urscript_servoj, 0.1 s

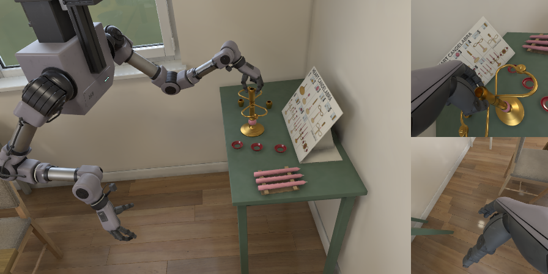R joints -46 12 132 0 -60 100, 242 -297 70, 36 55 -75, 26 -83 -49, 96, tips 15 -12 123, 26 105 124, 5 106 125, -16 106 122, -40 102 103. L joints 30 20 91 20 -85 -1, 611 400 240, -1 1 -100, -100 1 1, 30, tips 15 -24 124, 22 -69 126, 5 -68 125, -12 -41 58, -27 -39 52. Torso joints 520. Base. Camera 785 -926 1033, -25 74 -62, 97 23 -10
servoj([-0.8024, 0.2090, 2.3039, 0.0020, -1.0480, 1.7465]) # right
rq_move(0) # right
set_thumb([0.015, -0.012, 0.123]) # right
set_index([0.026, 0.105, 0.124]) # right
set_middle([0.005, 0.106, 0.125]) # right
set_ring([-0.016, 0.106, 0.122]) # right
set_little([-0.040, 0.102, 0.103]) # right
servoj([0.5302, 0.3526, 1.5871, 0.3490, -1.4782, -0.0100]) # left
rq_move(176) # left
set_thumb([0.015, -0.024, 0.124]) # left
set_index([0.022, -0.069, 0.126]) # left
set_middle([0.005, -0.068, 0.125]) # left
set_ring([-0.012, -0.041, 0.058]) # left
set_little([-0.027, -0.039, 0.052]) # left
set_torso([0.520])
set_base([0.000, 0.000, 0.0000])

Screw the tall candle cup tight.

servoj([-0.8017, 0.2093, 2.3035, 0.0000, -1.0483, 1.7477]) # right
servoj([0.5877, 0.4546, 1.4899, 0.7234, -1.5025, -0.4214]) # left
rq_move(216) # left
set_thumb([0.016, -0.036, 0.121]) # left
set_index([0.022, -0.063, 0.124]) # left
set_middle([0.005, -0.063, 0.124]) # left
set_ring([-0.012, -0.042, 0.056]) # left
set_little([-0.027, -0.040, 0.051]) # left
